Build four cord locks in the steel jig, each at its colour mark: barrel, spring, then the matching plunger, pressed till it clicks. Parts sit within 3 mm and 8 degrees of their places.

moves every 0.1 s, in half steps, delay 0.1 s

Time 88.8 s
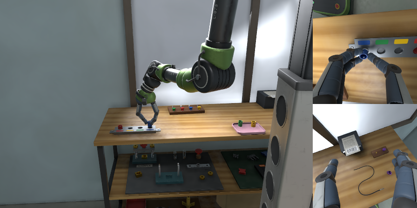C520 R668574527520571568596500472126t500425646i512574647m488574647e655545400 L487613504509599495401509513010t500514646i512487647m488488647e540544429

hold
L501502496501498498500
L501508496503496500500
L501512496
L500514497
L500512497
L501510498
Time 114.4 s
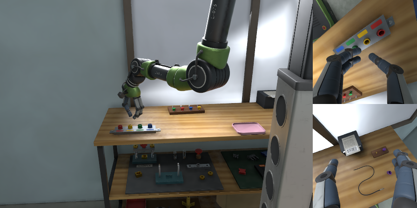C520 R668574527520571568596500472126t500425646i512574647m488574647e655545400 L472604509497600504421496561018t500518645i512483647m488483647e538544427

L574480551538508522500
L581490556539508521500
L587494560540510519500
L595498566539512514500
L601500572537514510500
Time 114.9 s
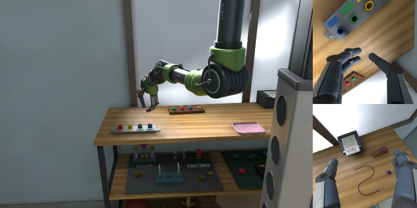C520 R668574527520571568596500472126t500425646i512574647m488574647e655545400 L491602524483592535428464560018t500518645i512483647m488483647e546545416

L603500576530514502500
L604502578521514498500
L603498579510512493500
L605498580500512490500
L604496582488512489500
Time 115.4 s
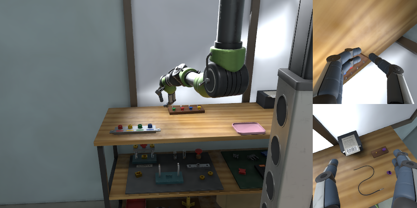C520 R668574527520571568596500472126t500425646i512574647m488574647e655545400 L513602542489589545433460562018t500518645i512483647m488483647e545545420

L604498582477512488500
L599500581468512489500
L596502579461512489500
L589506574457510491500
L584512568455510494500
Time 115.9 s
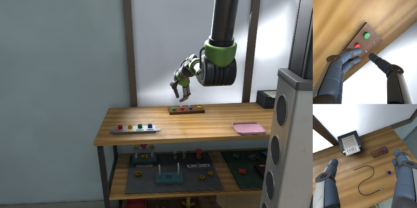C520 R668574527520571568596500472126t500425646i512574647m488574647e655545400 L532603557497597525436479574018t500518645i512483647m488483647e545541444

L574524561458508497500
L564536551464508499500
L543540533474504498500
L526538516
L510526503
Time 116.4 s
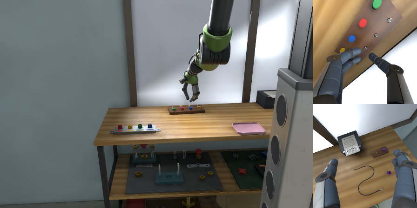C520 R668575527520571568596500472126t500425646i512574647m488574647e655545400 L544610567499600501439499579018t500518645i512483647m488483647e549529469

hold
L500502497
hold
hold
hold
hold
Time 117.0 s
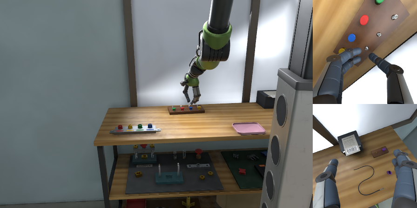C520 R668574527520571568596500472126t500425646i512574647m488574647e655545400 L544612566500600501439499579018t500518645i512483647m488483647e549529470

L494508501t500498500i500503500m500503500
L489518502500502500500t500498499i500503499m500503499
L489524502t500498500i500502500m500502500
L494524498t500498499i500502499m500502499
L500516497t500499501i500501500m500501500
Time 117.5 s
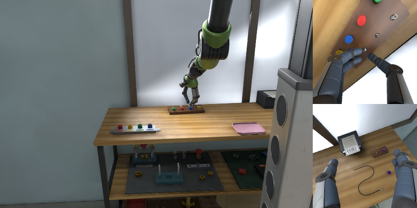C520 R668574527520571568596500472126t500425646i512574647m488574647e655545400 L543615567500600501440499580013t500516645i512485646m488486647e549527473

Lt500499500i500502500m500502500
Lm500502500
L500500497t500501500i500499500m500499500
hold
hold
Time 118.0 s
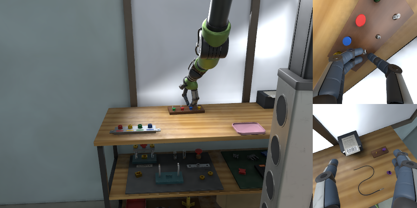C520 R668574527520571568596500472126t500425646i512574647m488574647e655545400 L543617567500600501440499580011t500515645i512487646m488487646e549526473

Li500498501m500498501
Lt500496501i500503501m500504501
hold
Li500505500m500505500
Lt500494500i500506500m500506500
Lt500494500i500506500m500506500
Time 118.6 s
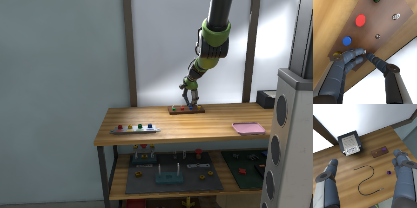C520 R668574527520571568596500472126t500425646i512574647m488574647e655545400 L543617567500600501440499580003t500511646i512490647m488491647e549526473

Lt500494500i500506500
Lt500498499i500502499m500501499
L501502496i500502498
hold
hold
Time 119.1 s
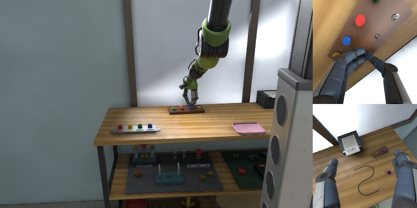C520 R668574527520571568596500472126t500425646i512574647m488574647e655545400 L543617567499600501440499580000t500509646i512491647m488494646e549526473

hold
L500482497
L499460494
L488432489507498500500
L475418477516496502500
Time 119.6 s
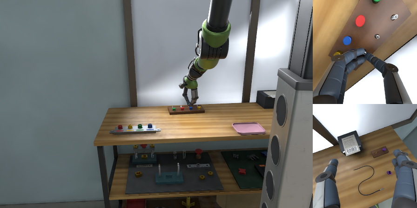C520 R668575527520571568596500472126t500425646i512574647m488574647e655545400 L543612567499600502440498580000t500508646i512491647m488494646e549529469

L456426458529494501500
L440442442538492502500
L428462433542490503500
L423474429544490507500
L416486425543488509500
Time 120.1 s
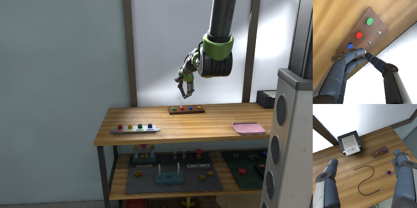C520 R668574526520571568596500472126t500425646i512574647m488574647e655545400 L530600557497596527436478573000t500508646i512491647m488494646e545541443

L410494420542488510500
L406498415538486512500
L401498411531486512500
L400498413521486512500
L397500414509484511500
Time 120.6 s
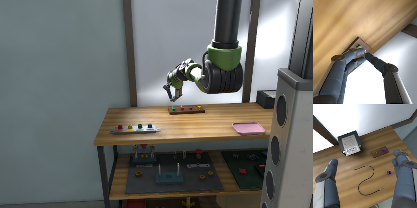C520 R668574527520571568596500472126t500425646i512574647m488574647e655545400 L512599542487587548432457560000t500508646i512491647m488494646e545545419

L399500415497484508500
L398498416485484504500
L398498419475484497500
L400498420466484493500
L403500425462486488500
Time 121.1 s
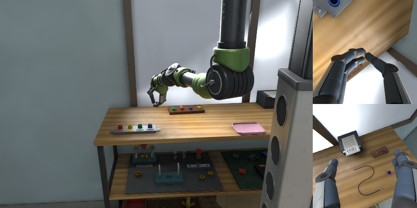C520 R668574527520571568596500472126t500425646i512574647m488574647e655545400 L488599523480591537426461555000t500508646i512491647m488494646e547545414

L411502431460488484500
L418508436461490479500
L424514441463490476500
L433528446466490475500
L441540455471492479500
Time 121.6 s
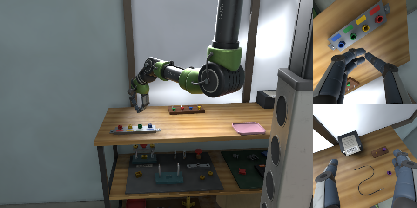C520 R668574527520571568596500472126t500425646i512574647m488574647e655545400 L472602510491599512418485556000t500508646i512491647m488494646e541544424

L461546469479496485500
L478544482489498492500
L494530491
hold
hold
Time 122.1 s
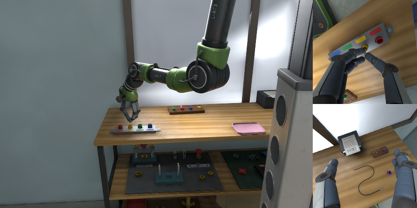C520 R668574527520571568596500472126t500425646i512574647m488574647e655545400 L465610505500600500416499554000t500508646i512491647m488494646e536543429

hold
hold
L500504500
L500508500
L501512498
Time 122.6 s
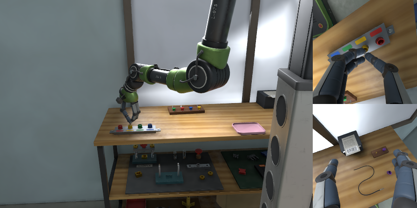C520 R668574527520571568596500472126t500425646i512574647m488574647e655545400 L465611505499600500416499554000t500508646i512491647m488494646e536543429

L501512498
L502510497
Li500504499m500501500
hold
hold
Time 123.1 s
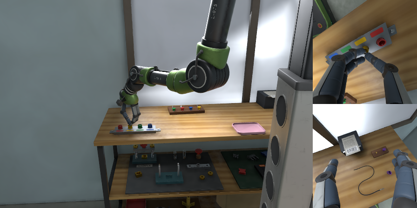C520 R668574527520571568596500472126t500425646i512574647m488574647e655545400 L466613505499600500416499554000t500508646i512491647m488495646e536543429

Li500502499
Lt500499500i500501500
Lt500501500i500499500m500499500
Lt500502500i500498500m500497500
Lt500504500i500496500m500495500
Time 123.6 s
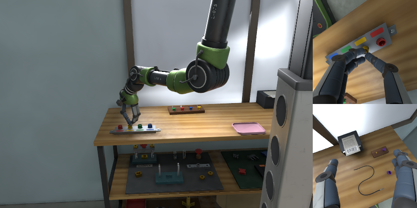C520 R668574527520571568596500472126t500425646i512574647m488574647e655545400 L466613505499600500416499554001t500510646i512490647m488493646e536543429

Lt500505500i500495500m500494500
Lt500505500m500494501
hold
hold
Lm500498500
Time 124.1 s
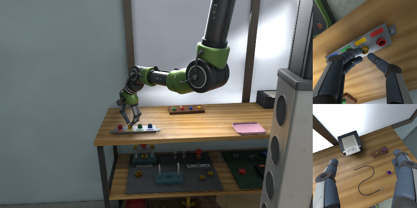C520 R668574527520571568596500472126t500425646i512574647m488574647e655545400 L466613505499600500416499554013t500515646i512485647m488486647e536543429

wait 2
L504480501502500501500
L510460507506500505500
L528446523513502512500
L548446537523504519500
L564456551531504522500
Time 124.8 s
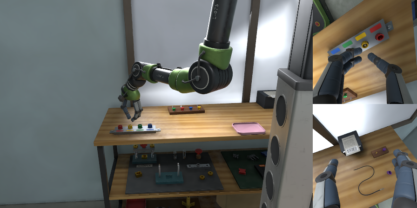C520 R668574527520571568596500472126t500425646i512574647m488574647e655545400 L469606508494600507417491555013t500515646i512485647m488486647e539544426

L576470559537506524500
L583482570541506522500
L589490574543508519500
L595496583538510512500
L600498587533510506500
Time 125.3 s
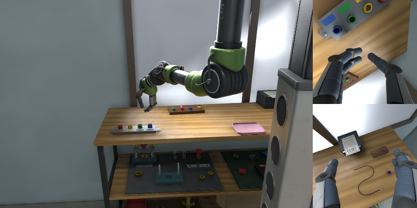C520 R668574527520571568596500472126t500425646i512574647m488574647e655545400 L488602526479591537423462552013t500515646i512485647m488486647e546545417

L601498592523510499500
L601500592513510492500
L598498593498510489500
L597498595486510485500
L595498593473510483500
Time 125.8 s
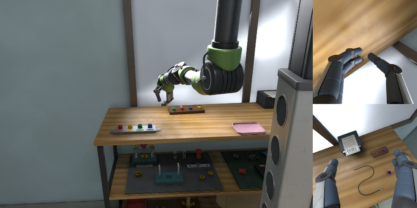C520 R668574527520571568596500472126t500425646i512574647m488574647e655545400 L509602546487591540425465556013t500515646i512485647m488486647e544544427

L593502589463510483500
L587506585456508486500
L580512577455506487500
L570522567455506490500
L560532558461504492500
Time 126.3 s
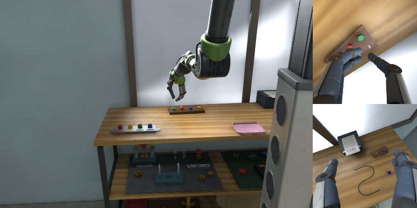C520 R668574527520571568596500472126t500425646i512574647m488574647e655545400 L527606563497599510426491567013t500515646i512485647m488486647e544536457

L542538538472504495500
L525538520485502497500
L509528504
L503512500498500499500
hold
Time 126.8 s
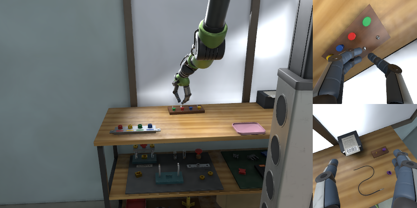C520 R668574527520571568596500472126t500425646i512574647m488574647e655545400 L531612566500600501427499568013t500515646i512485647m488486647e545527472

hold
hold
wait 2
L500510497
L500520497
L500528497
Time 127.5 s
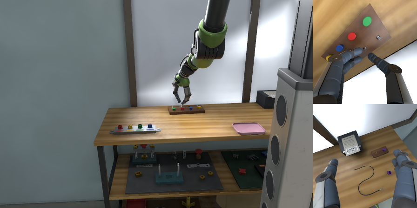C520 R668574527520571568596500472126t500425646i512574647m488574647e655545400 L531613566500600501427499568013t500515646i512485647m488486647e545526473

L500526497
L500518497
hold
Li500501500
hold
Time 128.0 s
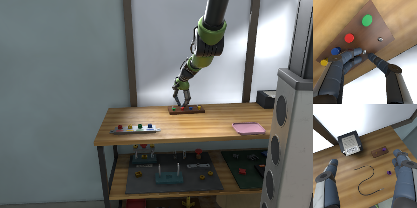C520 R668574527520571568596500472126t500425646i512574647m488574647e655545400 L531617567500600501427499568013t500515646i512485647m488486647e545524476

hold
Lt500495500i500505500m500504500
Li500506500m500505500
Lt500494500m500505500
Lt500494500i500506500m500505500
L501502496t500494500i500501500m500505500
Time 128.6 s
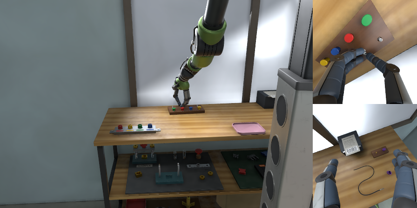C520 R668574527520571568596500472126t500425646i512574647m488574647e655545400 L531617567499600501427499568001t500509646i512491647m488492647e545524476

Lt500499499i500501499m500501499
Lt500499499i500503499m500501499
L501502496500500500500i500503499
Lt500497499i500504499m500501500
hold
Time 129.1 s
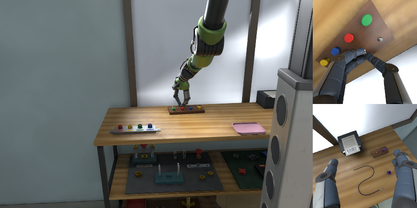C520 R668574527520571568596500472126t500425646i512574647m488574647e655545400 L531617567499600501427499568000t500508645i512491647m488493646e545524476

hold
L501482496
L499462494502500501500
L489434485509500501500
L478418469518498503500
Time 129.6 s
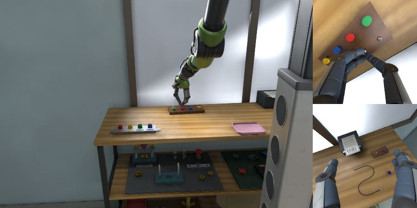C520 R668575527520571568596500472126t500425646i512574647m488574647e655545400 L531612566499600502427498568000t500508645i512491647m488494646e545528471

L461426448529496504500
L447442430537496507500
L436462414541494508500
L428476409543494512500
L423488402541492512500
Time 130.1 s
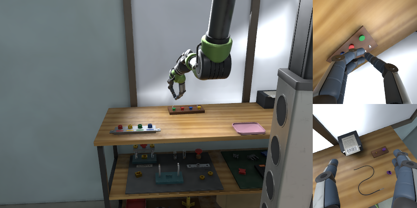C520 R668574526520571568596500472126t500425646i512574647m488574647e655545400 L520601553494596527425478562000t500508645i512491647m488494646e544542441

L418494399534492515500
L416498395523490512500
L413498395510490510500
L412498397495490506500
L412498400483490503500
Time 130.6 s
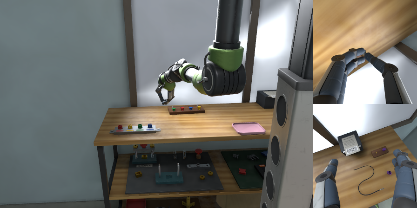C520 R668574527520571568596500472126t500425646i512574647m488574647e655545400 L501600532485590540423464553000t500508645i512491647m488494646e545545418

L414500404472490497500
L418504409465490490500
L423508415460492484500
L430514423460494481500
L438526433462494480500
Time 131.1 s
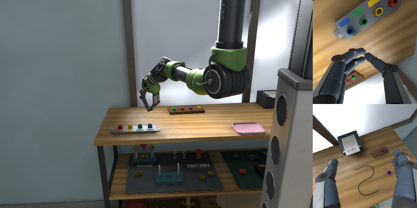C520 R668574527520571568596500472126t500425646i512574647m488574647e655545400 L483602511491599514418485555000t500508645i512491647m488494646e545545418

L448538443467496481500
L464544461478496486500
L482542477487498491500
L493530490
hold
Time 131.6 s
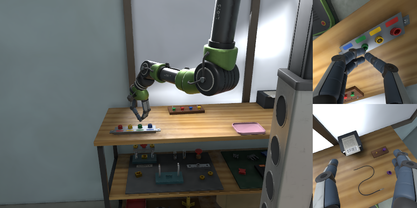C520 R668574527520571568596500472126t500425646i512574647m488574647e655545400 L477610505500600500416500554000t500508645i512491647m488494646e541544424

hold
hold
L501500498
L503504500
L503508500500500503500
L503510500
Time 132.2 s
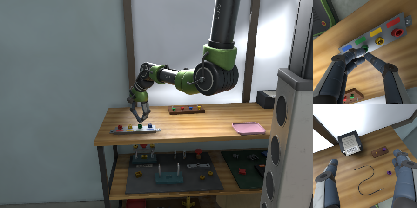C520 R668574527520571568596500472126t500425646i512574647m488574647e655545400 L477611505500600500416500554000t500508645i512491647m488494646e541544424

L501512498
L501510498
hold
hold
hold
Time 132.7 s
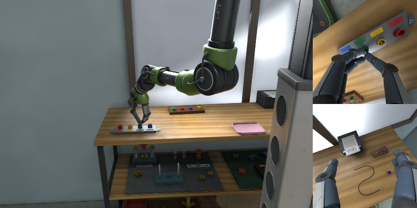C520 R668574527520571568596500472126t500425646i512574647m488574647e655545400 L477613505499600500416499554000t500508645i512491647m488494646e541544424

Lt500499500
Li500501500
Lt500501500i500499500m500499500
Lt500502500i500498500m500497500
Lt500504500i500496500m500496500
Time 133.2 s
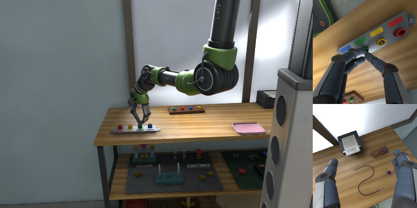C520 R668574527520571568596500472126t500425646i512574647m488574647e655545400 L477613505499600500416499554001t500509646i512489647m488493646e541544424

Lt500505500i500495500m500495500
Lt500505500i500496500m500495501
Lm500496501
Li500500499m500497500
Lt500501500m500498500
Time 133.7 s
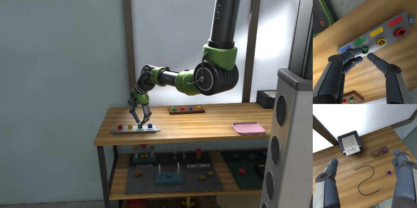C520 R668574527520571568596500472126t500425646i512574647m488574647e655545400 L477613505499600500416499554012t500515646i512485647m488487647e541544424

hold
hold
L503482500502500501500
L508464506505500504500
L521450522514502508500
L534450539522504514500
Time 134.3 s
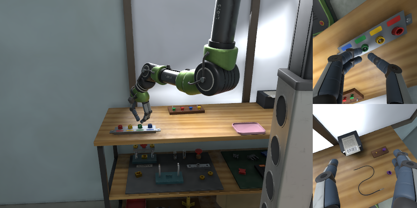C520 R668574527520571568596500472126t500425646i512574647m488574647e655545400 L479608508496600505416494554012t500515646i512486646m488486646e542545423

L548458557530506519500
L556470570536506521500
L565482581539508518500
L568488591537510514500
L573494597530510509500
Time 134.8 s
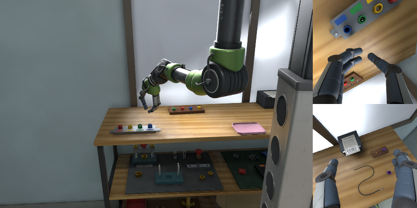C520 R668574527520571568596500472126t500425646i512574647m488574647e655545400 L491602524484594530422469554012t500515646i512486646m488486646e545545418

L575498601522510504500
L574498605510510497500
L573498607497510490500
L572498606482510487500
L570502602471510486500
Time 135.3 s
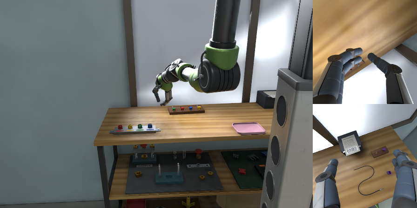C520 R668574527520571568596500472126t500425646i512574647m488574647e655545400 L505603545488594533424470558012t500515646i512486646m488486646e543544432

L564506596463508486500
L560512588461508486500
L553522577461506489500
L543530563464506491500
L530536541475504494500
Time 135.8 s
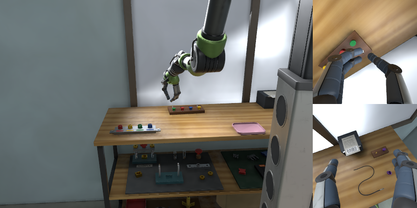C520 R668574527520571568596500472126t500425646i512574647m488574647e655545400 L518608564498600505426495567012t500515646i512486646m488486646e541533463

L518536520486502495500
L508526503
hold
hold
hold
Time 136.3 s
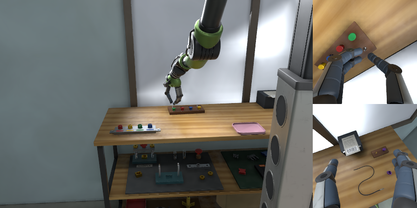C520 R668574527520571568596500472126t500425646i512574647m488574647e655545400 L520612565500600501427499568012t500515646i512486646m488486646e541527472

hold
L500498500
hold
hold
hold
L501508498
